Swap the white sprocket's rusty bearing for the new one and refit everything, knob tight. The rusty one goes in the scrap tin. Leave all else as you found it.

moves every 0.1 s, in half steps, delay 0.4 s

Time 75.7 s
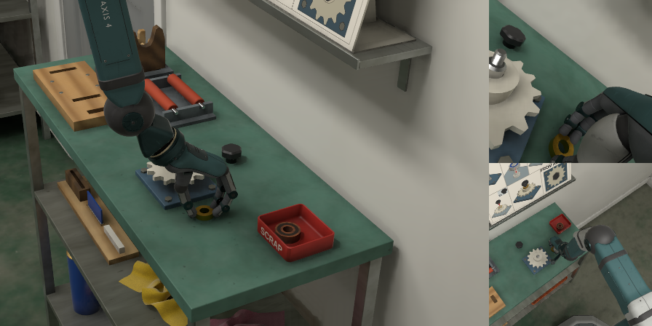C531 R482688536503600501597497525024t515527624i524566625m506566625e430551518

R455472587499480502500
R455490589500480500500
R459498577502484501500t503516495
R469498559502488501500
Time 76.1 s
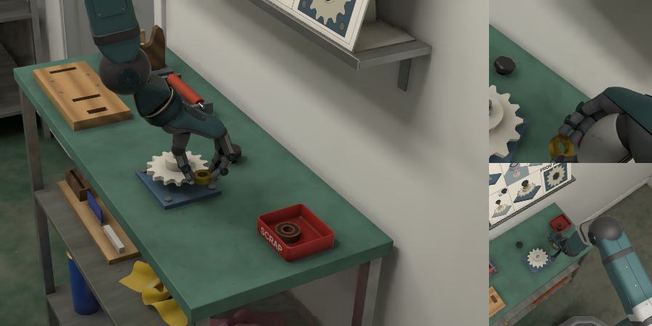C531 R479669541504600501595496530024t515527624i524566625m506566625e426532522

R481500534
R493500515500496500500
hold
hold
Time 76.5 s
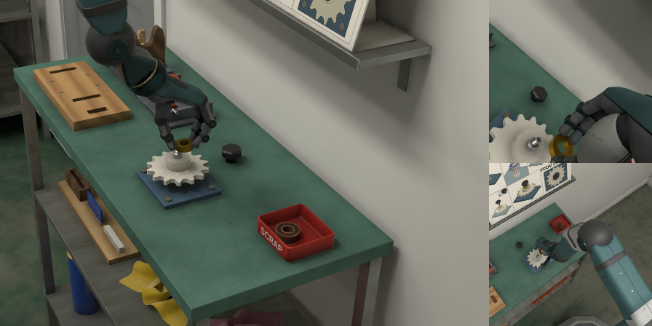C531 R471667556503600501591497541024t515527624i524566625m506566625e423530530

R500508500
R500518500
R500526500
R498528499
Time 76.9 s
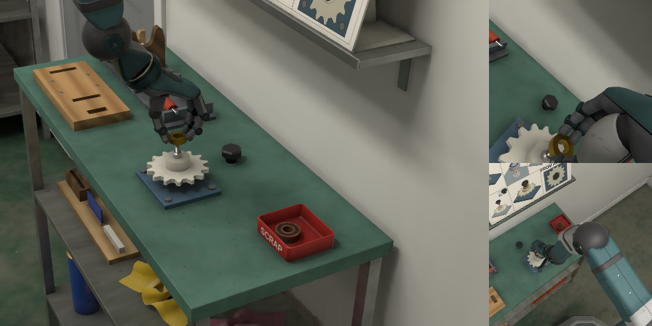C531 R469667560503600501590497544024t516527624i524566625m506566625e422530533

R500528500
R498526499
R500516500
hold
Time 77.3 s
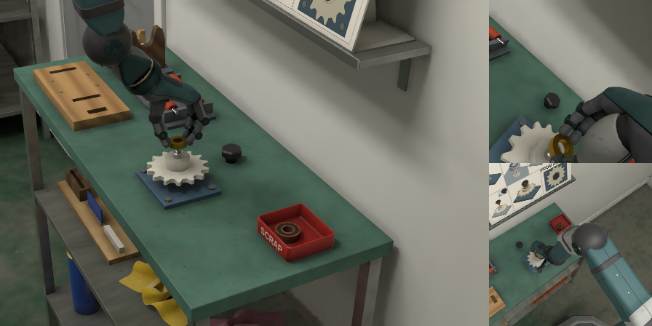C531 R469670560503600501590497544024t516527624i524566625m506566625e422534533

hold
hold
Rt501512497i499493498m500495498
R500500500t500504499i499498499m500498499
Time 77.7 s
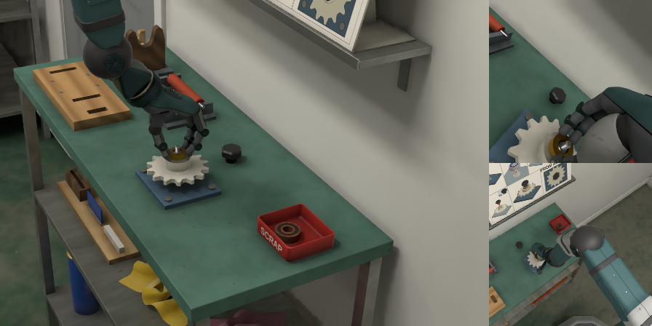C531 R469675560503600501590497544024t516527624i524566625m506566625e423538533

Rt500499500i500501500m500501500
Rt500497500i500503500m500503500
Rt500495500i500505500m500505500
Rt500493500i500507500m500507500
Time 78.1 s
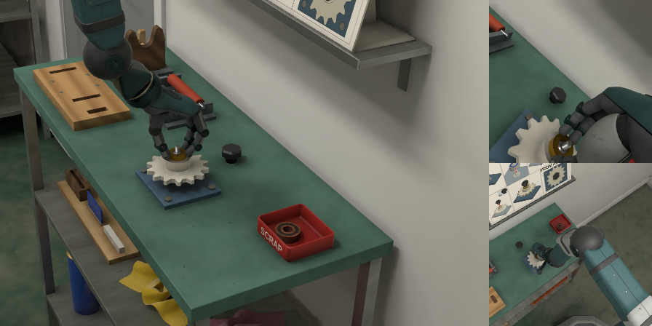C531 R469675560503600501590497544025t515527624i524567625m506566625e423538533

Rt500495500
Ri500503500
hold
hold
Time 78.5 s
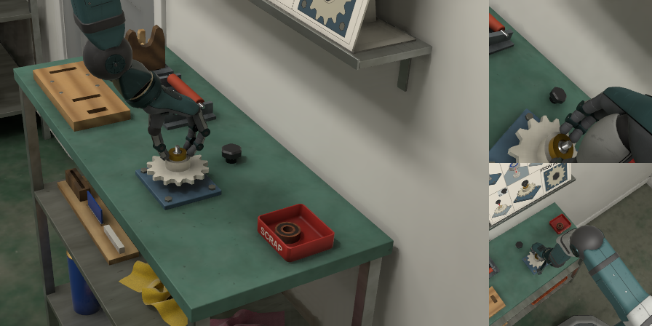C531 R469675560503600501590497544032t515523624i524570625m506570625e423538533

R505472504
R513446510t500496500i500504500m500504500
R538452532500498500500
R561478555500496500500
R578496572500494500500
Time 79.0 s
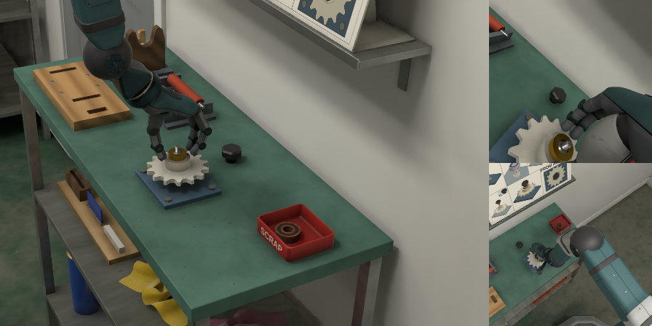C531 R469675560503600501590497544040t515519624i524575625m506575625e423536533

R580502573500494500500
R573518565500496500500
R562534557500496500500
R538548535
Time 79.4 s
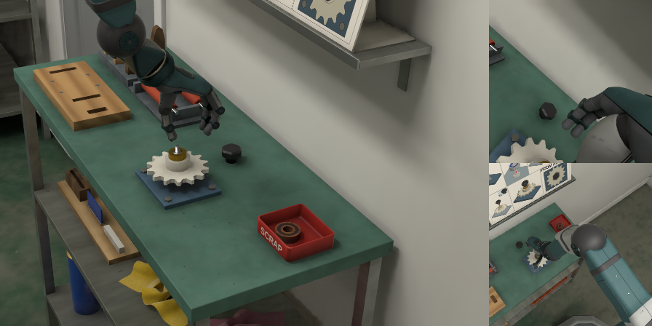C531 R478667568503600502589497546048t515516624i524578625m506578625e422536535

R516550515
R502534501
hold
hold
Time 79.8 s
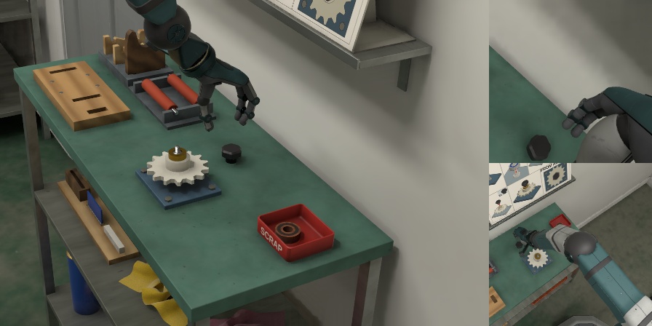C531 R491670579502600501588498548048t515515624i524578625m506579625e422547537

hold
R499524502
R499544502
R499548502
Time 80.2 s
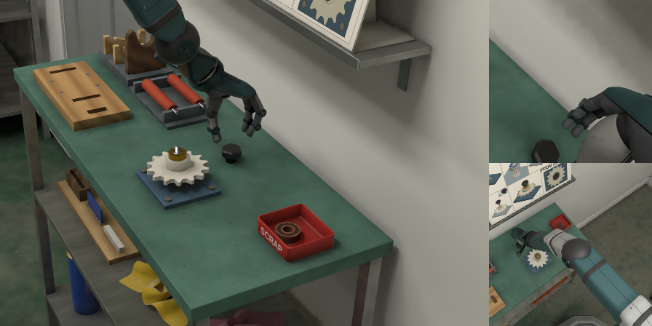C531 R493677581502600501587498549048t515515624i524578625m506579625e422555537

R502534501
R500520500
hold
hold
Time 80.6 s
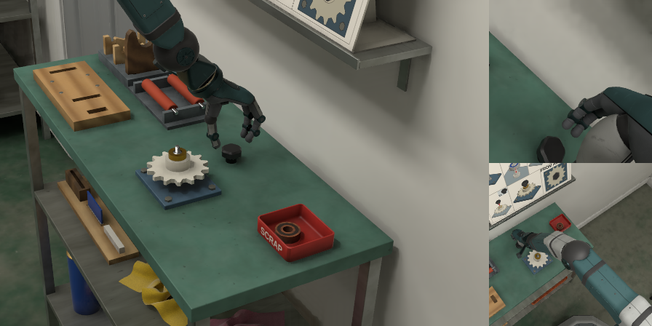C531 R493681582502600501587498549048t515515624i524578625m506579625e421560537

Rt500506500i499494500m500495500
Rt500512500i499488500m500489500
Rt500512500i500488500m500489500
Rt500502500i500499500m500499500
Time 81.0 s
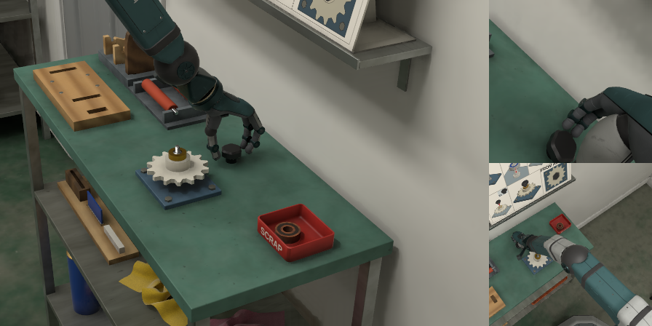C531 R493686582502600501587497549048t515515624i524578625m506579625e420565537

Rt501511498i499496499m500498499
Rt503522494i498491497m500493497
Rt503526492i498487497m499489496
Ri499487496
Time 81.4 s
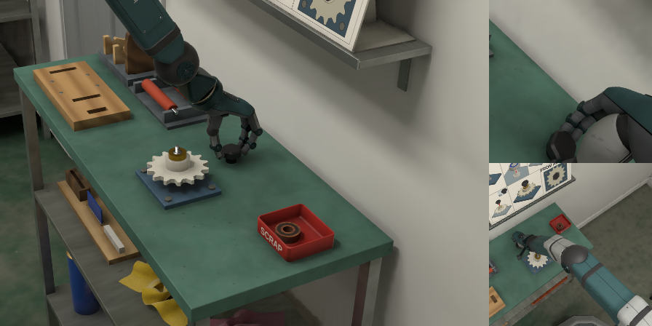C531 R493686582502600501587497549032t515522624i524570626m506570625e420565537

Rt503526492i498483496m499487496
Rm500487496
hold
R500494500t502524493i499486497m500490497
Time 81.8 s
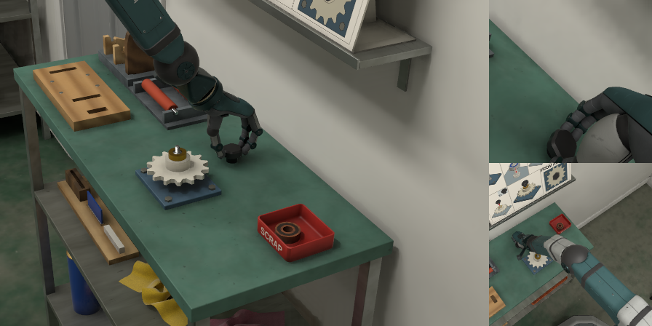C531 R493686582502600501587497549030t515526624i524572625m506570625e420565537

R500466500t502519495i499489497m500493498
R498434499
R491408493t502520494i499488497m500491497
R478402480
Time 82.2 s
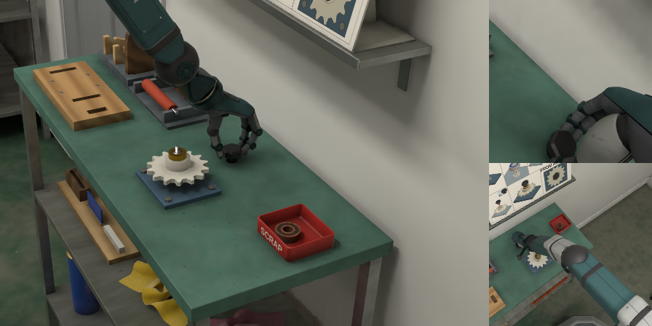C531 R493686582502600501587497549030t515525624i523571626m506569625e420565537

R457424458500502500500t502523493i498487497m500490497
R433454437500504500500t502526492i498485496m500489496
R418482426499506502500t503527491m500488496
R417494424499506502500i498484496
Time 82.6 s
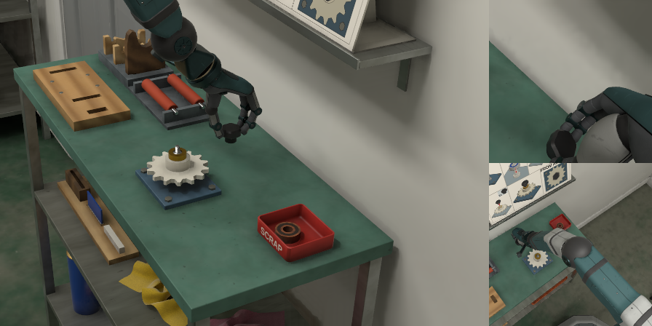C531 R492672581503600502587497549030t515525624i524571625m506569625e422552538

R429502434499506502500
R448502449
R471502472499502502500
Rt502520494i498488497m499492497
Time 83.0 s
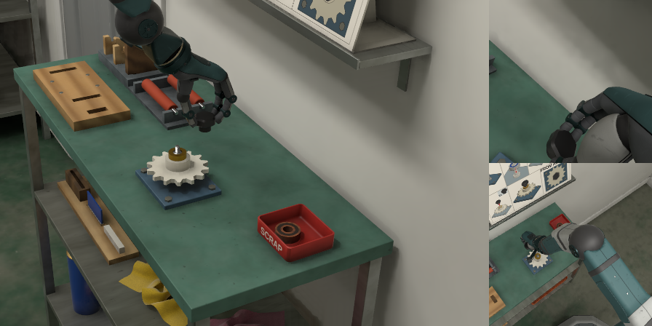C531 R476664567504600502589496546030t515525624i524571625m507569625e421531534

Rt502519495
hold
hold
R500506497
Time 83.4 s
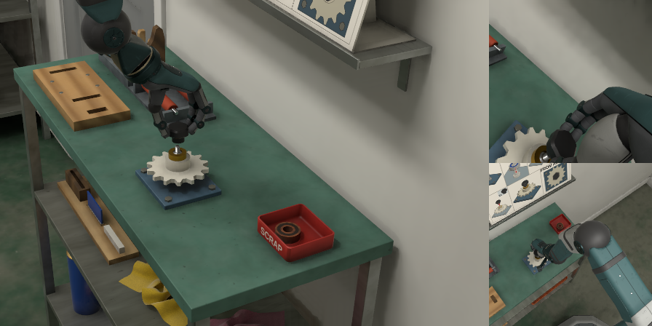C531 R469664560503600501590496544030t515525624i524571625m506569625e421528532

R500514497
R500520497
R501520498
R500514500
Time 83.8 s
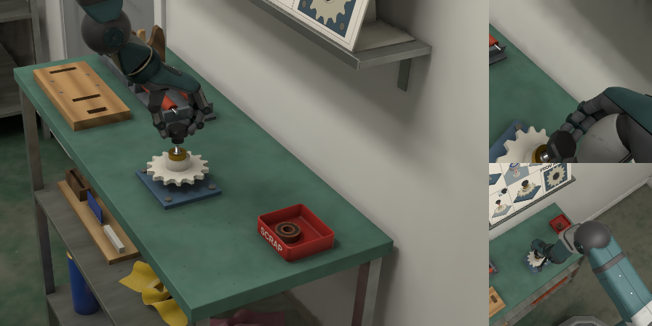C531 R469664560503600501590497544030t515524624i523571625m506569625e421528532

hold
Rt502521494
Rt502519495i499489497m500493498
R501502498502502501500t502524493i499487497m500491498
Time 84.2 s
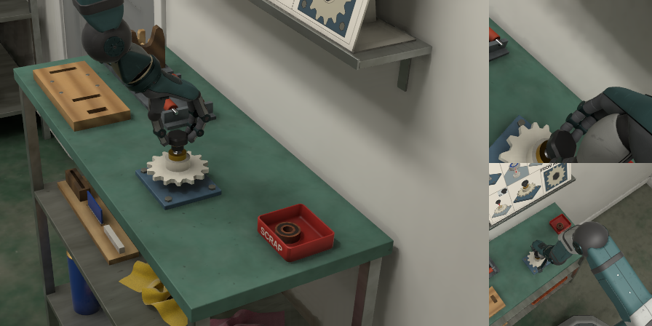C531 R469668560503600501590497544030t515524624i523570625m506569625e422531533

R501502498504510508500t502526492i499485496m500490497
R502502497507518513500t502528491m500489496
R502502497512524514500
R502502497514528514500t503525492i498486496m500490497
R501502496517530511500t504528491i497485496m500490497
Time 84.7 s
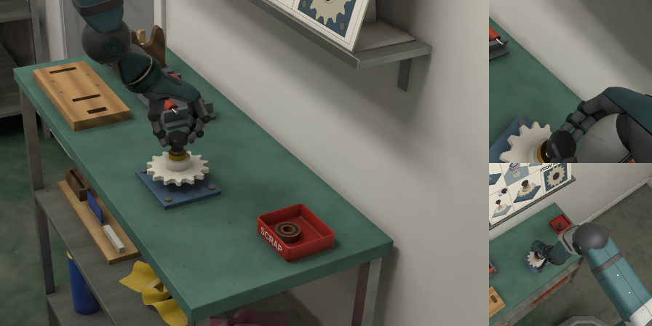C531 R469668559503600501590497543030t515524624i524571625m506569625e422531532

R501502496518530509500
R501504496518530509500
R499504494520532510500
R498504496521532509500
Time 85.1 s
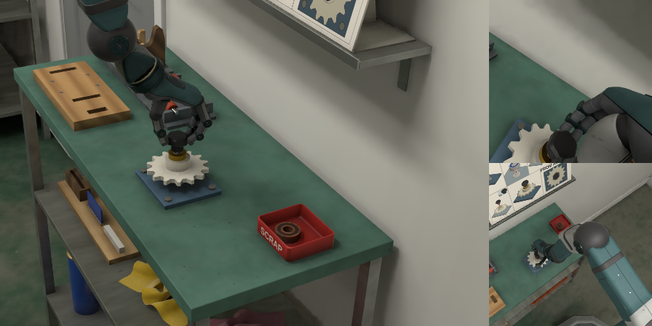C531 R469668559494599509596503529030t514524624i524570625m506569624e422531532

R498504496521530506500
R498502499512518504500
R498500499506508502500
R499496502502502501500
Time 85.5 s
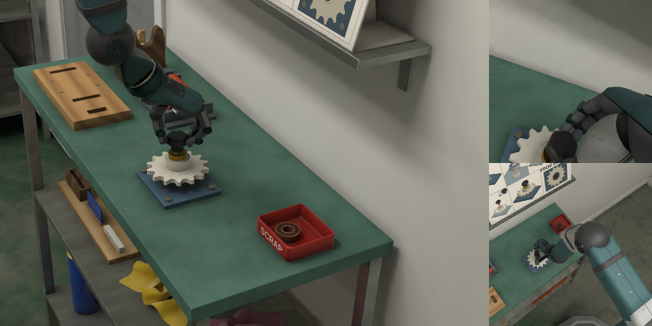C531 R469668559492596526600506506030t514524624i524570625m506568624e423532530

R499494502
hold
hold
Rt502515496i499493498m500496499
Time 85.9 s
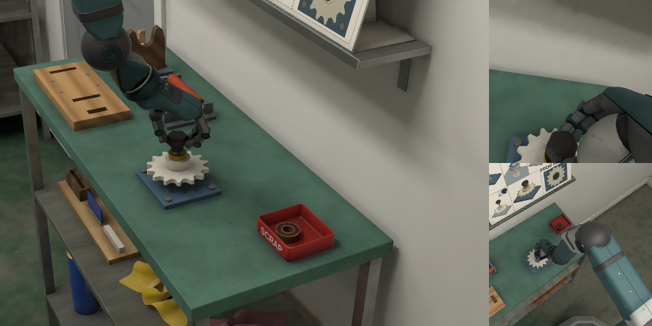C531 R469668559494594534600508495030t514524624i524570625m506568624e423532530

Rt500499500i500499500m500499500
Rt500498500i500502500m500502500
Rt500496500i500504500m500504500
Rt501491500i500509500m500510501
Ri500508500m500510501
Rt501495500i500504500m500505501
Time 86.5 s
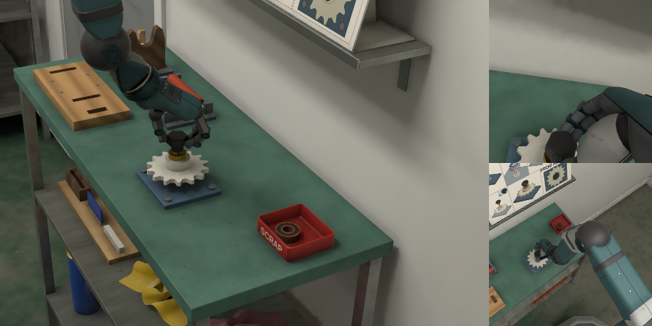C531 R469668559494594534600508495032t514522625i524571625m506569624e423532530

Rt501500500
R500492500498496499500t500501500i500499500
R499480502494492498500t500501500
R500478503491484495500
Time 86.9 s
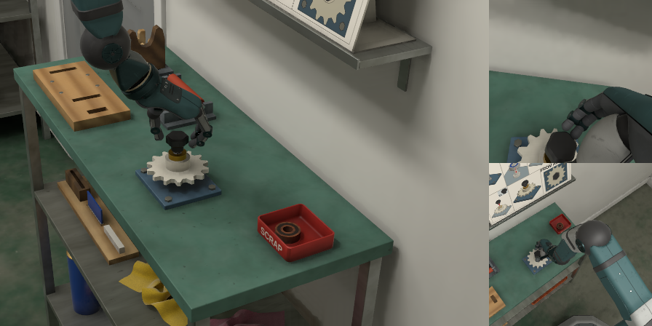C531 R469667559494594534600509495049t515514625i524579625m506578625e423532530

R500484503486478492500
R500494503483474489500
R499496504482472491500
R499496504482472491500
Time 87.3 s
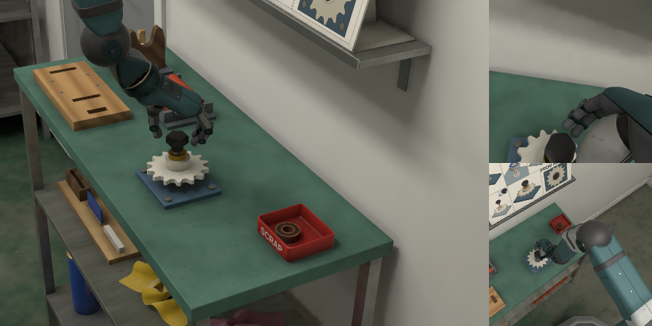C531 R469666559493594532600508498048t515515625i524579625m506578625e423530530

R499494504483472489500
R499496504483472489500
R499496504483472489500
R499496504485474490500
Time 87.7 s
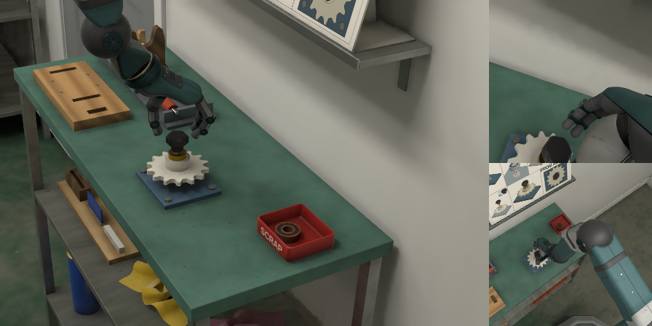C531 R469664559495598519599502517048t515515625i524578625m506578625e422527531

R498498503488480493500
R499498502491488495500
R500500500497494498500
hold
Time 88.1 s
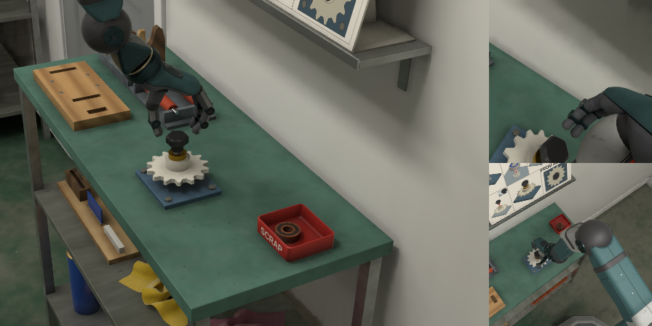C531 R469663559499600508594498534048t515515625i524578625m506578625e421527531

hold
hold
Rt504503500i500504500m500501500
Rt530518498i501519498m500513502
